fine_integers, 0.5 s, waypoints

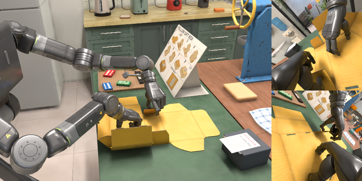R 516 37 16, 1 0 -100, 71 70 1, 69, tips 14 2 124, 23 88 125, 6 84 125, -10 41 64, -22 39 57. L 617 135 42, 4 -9 -99, -41 91 -10, 30, tips 18 -15 107, 16 -77 108, 6 -44 74, -10 -40 66, -21 -39 59. Base. Camera 620 -810 688, -7 87 -49, 100 6 -3
51571,3673,1645,12081,28955,109,6899,1432,236,12388,2330,8830,12519,602,8440,12452,-995,4081,6353,-2169,3937,5738,61729,13535,4172,-6556,30481,-1563,2973,1761,-1537,10707,1626,-7670,10783,613,-4351,7416,-985,-4011,6593,-2136,-3949,5946,0,0,0

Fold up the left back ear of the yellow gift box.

51282,3199,-204,12137,28987,-61,6732,1520,644,12486,2338,8779,12552,608,8797,12550,-993,4084,6412,-2068,3937,5820,62611,11464,1010,-6551,30438,-1610,2916,1568,-1611,10629,1629,-7665,10788,614,-4352,7426,-990,-4013,6599,-2114,-3949,5954,-5,11,2
